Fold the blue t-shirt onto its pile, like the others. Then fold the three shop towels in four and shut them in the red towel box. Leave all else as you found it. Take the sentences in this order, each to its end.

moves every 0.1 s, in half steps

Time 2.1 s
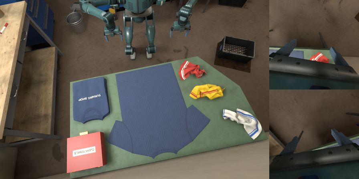C568 R442725452500600500600500502110e389682503 L571726451499600500600501501110e604681518

hold
R500498500 L500498500
R500490500e500490500 L500490500e500490500
R500480500e500480500 L500480500e500478500
R500470500e500470500 L500470500e500470500
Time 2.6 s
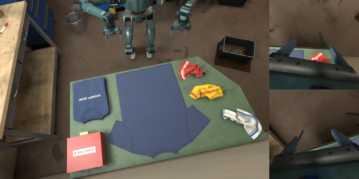C568 R442723452500600500600500502110e389680503 L571723451499600500600501501110e604679518

R500464500e500464500 L500464500e500464500
R500456500e500458500 L500456500e500458500
R500448500e502454500 L500448500e498454500
R500452500e502456500 L500452500e498458500
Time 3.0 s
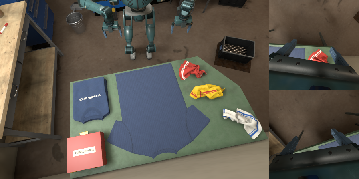C568 R442713452500600500600500502110e389671503 L571713451499600500600501501110e604670518

R500460500e500460500 L500460500e500462500
R500462500e500460500 L500462500e500462500
R500460500e500460500 L500460500e500460500
R500462500e500462500 L500462500e500460500
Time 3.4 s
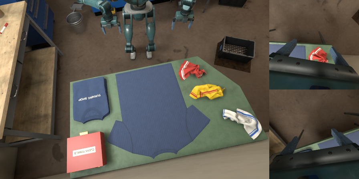C568 R442704452500600500600500502110e389662504 L571704451499600500600501501110e604661518

R500462500e500462500 L500462500e500460500
R500462500e500462500 L500462500e500462500
R500462500e500462500 L500462500e500462500
R500464500e500462500 L500464500e500462500
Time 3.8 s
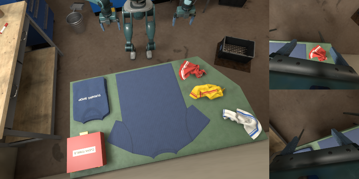C568 R442695452500600500600500502110e389653503 L571695451499600500600501501110e604652518

R500464500e500462500 L500464500e500462500
R500460500e500462500 L500460500e500462500
R500460500e500462500 L500462500e500462500
R500464500e500462500 L500464500e500464500
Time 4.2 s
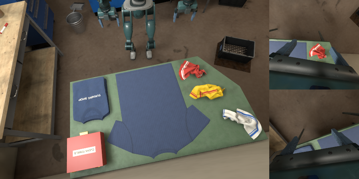C568 R442686452500600500600500502110e389645504 L571687451499600500600501501110e604644518

R500464500e500464500 L500464500e500464500
R500464500e500464500 L500464500e500464500
R500464500e500464500 L500464500e500464500
R500466500e500464500 L500464500e500464500
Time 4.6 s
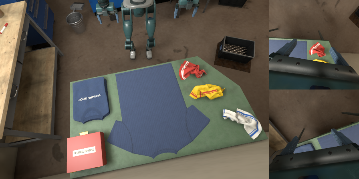C568 R442679452500600500600500502110e389637504 L571679451499600500600501501110e604636518

R500464500e500464500 L500464500e500464500
R500464500e500464500 L500464500e500464500
R500464500e500464500 L500464500e500464500
R500466500e500464500 L500466500e502464500
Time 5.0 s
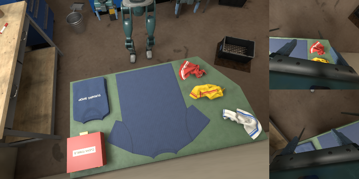C568 R442671452500600500600500502110e389629504 L571671451499600500600501501110e604628518

R500468500e498464500 L500470500e502464500
R500476500e498468500 L500476500e502468500
R500486500e498480500 L500484500e502480500
L500494500e500492500
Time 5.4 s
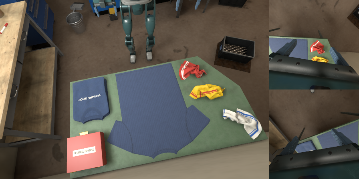C568 R442665452500600500600500502110e389622503 L571666451499600500600501501110e604621518

hold
hold
hold
hold
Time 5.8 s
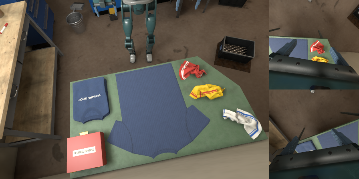C568 R442665452500600500600500502110e389622503 L571666451499600500600501501110e604621518

B501500500
B508499503
B519497508
B532495514
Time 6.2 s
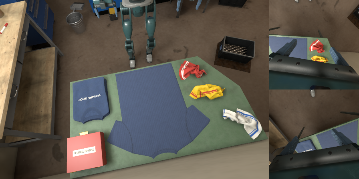C568 R443665448500600500600500503110e389622499 L572665449499600499600501502110e604621515

B543494519
B552494522
B558493524
B561492526
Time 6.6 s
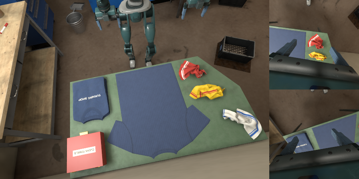C568 R449665423500600500600500509110e392622470 L578665432499600499600501509110e605621501

B561492527
B559492526
B555493523
B547494520
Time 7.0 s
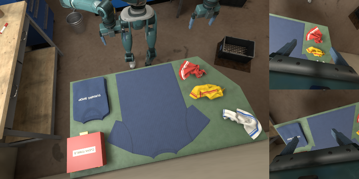C568 R459665391500600500598500518110e397622437 L586666411499600500599501517110e608621484

B537495516
B526497512
B514498506
hold
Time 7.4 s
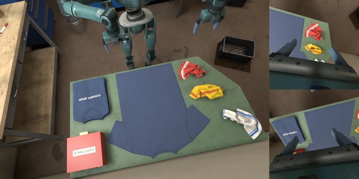C568 R463665380500600501598500521110e401622421 L590666403499600500598501520110e610621476

hold
hold
hold
hold
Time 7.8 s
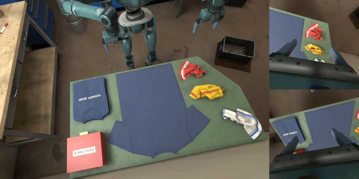C568 R463665381500600500598500521110e401622421 L590666404499600500598501520110e609621476

hold
hold
hold
B508499500
B521496499
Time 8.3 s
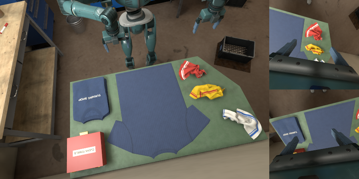C568 R463665380500600500598500521110e401622420 L590665404499600499598501520110e610621475

B535493499
B546490499
B553489498
B556489498
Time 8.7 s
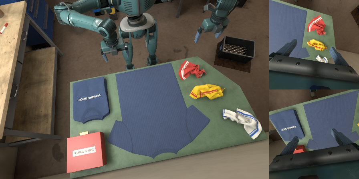C568 R462665360500600500598500520110e400622401 L589665383499600499598501520110e609621455

B555489498
B550490498
B540492499
B527495499
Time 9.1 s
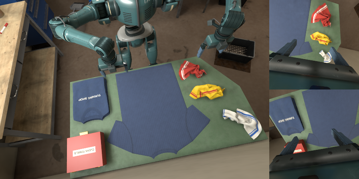C568 R461666337500600501598500520110e400622379 L589666360499600500598501519110e609621432

B512498500
hold
hold
hold
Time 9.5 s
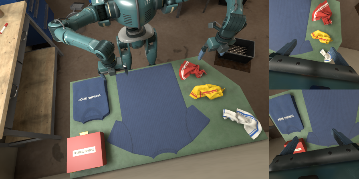C568 R462665335500600500598500520110e400622376 L589665358499600500598501519110e609621429

hold
hold
hold
hold
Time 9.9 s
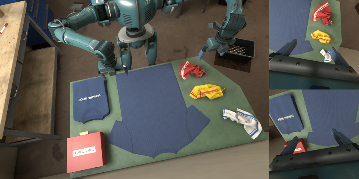C568 R462665335500600500598500520110e400622376 L589666357499600500598501519110e609621429

hold
hold
R500504500 L500504500
R500512500e500512500 L500512500e500512500
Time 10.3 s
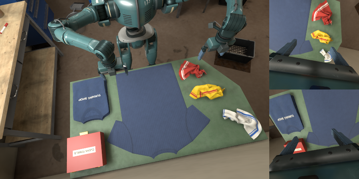C568 R462665335500600500598500520110e400622376 L589666357499600500598501519110e609621429

R500522500e500524500 L500522500e500524500
R500532500e500534500 L500532500e500534500
R500540500e500538500 L500540500e500538500
R500550500e498544500 L500550500e502544500
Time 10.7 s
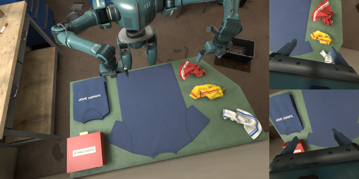C568 R462673335500600500598500520110e400629376 L589673357499600500598501519110e609628429

R500548500e498544500 L500548500e502544500
R500544500e500542500 L500544500e500542500
R500542500e500542500 L500540500e500542500
R500540500e500542500 L500540500e500540500
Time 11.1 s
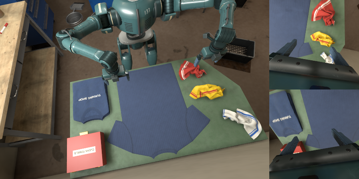C568 R462682335500600500598500520110e400639376 L589682357499600500598501519110e609638429

R500540500e500540500 L500542500e500540500
R500538500e500540500 L500540500e500540500
R500540500e500540500 L500540500e500540500
R500538500e500540500 L500538500e500540500
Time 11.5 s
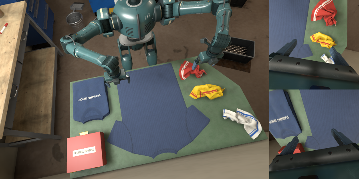C568 R462692335500600500598500520110e400648376 L589692357499600500598501519110e609647429

R500540500e500540500 L500538500e500540500
R500538500e500538500 L500538500e500538500
R500538500e500538500 L500538500e500538500
R500538500e500538500 L500538500e500538500
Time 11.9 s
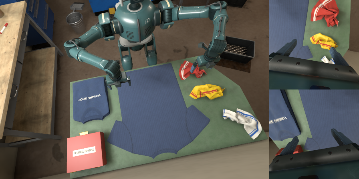C568 R462700335500600500598500520110e400656376 L589701357499600500598501519110e609655429

R500540500e500538500 L500538500e500538500
R500538500e500538500 L500538500e500538500
R500536500e500538500 L500538500e500538500
R500536500e500538500 L500536500e500538500
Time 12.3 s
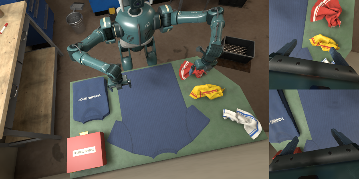C568 R462709335500600500598500520110e400665376 L589709357499600500598501519110e609664429

R500536500e500536500 L500536500e500538500
R500536500e500536500 L500536500e500536500
R500530500e502534502 L500530500e498532500
R500520500e502526502 L500520500e496526500
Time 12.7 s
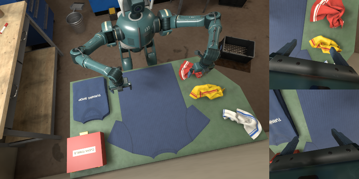C568 R462717335500600500598500520110e400673376 L589717357499600500598501519110e609672429

Re502514502 Le498514500
hold
R500500500
hold
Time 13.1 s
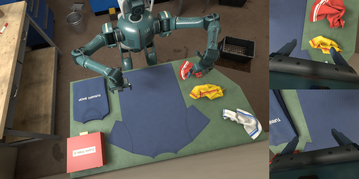C568 R462717335500600500598500520110e400674376 L589718357499600500598501519110e609674429

hold
hold
B501499508
B504496525
B508493542
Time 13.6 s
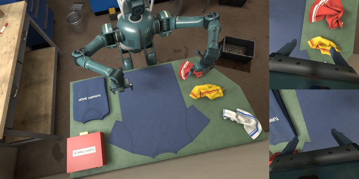C568 R465717333500600500597500523110e402674373 L592718360499600500597501522110e609674432

B510492550
B509492549
B507494538
B503497520
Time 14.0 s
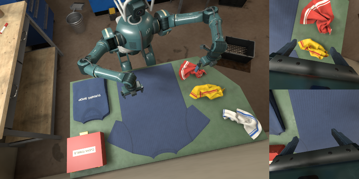C568 R481717327500600500593500536110e414674357 L603718371499600499593501536110e610674446

hold
B500500500
B501500502
B501500505
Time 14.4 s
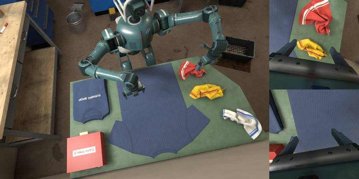C568 R483717327500600500593500538110e415674356 L604718372499600499593501537110e610674447

B501499507
B501498508
B502498509
B502498510
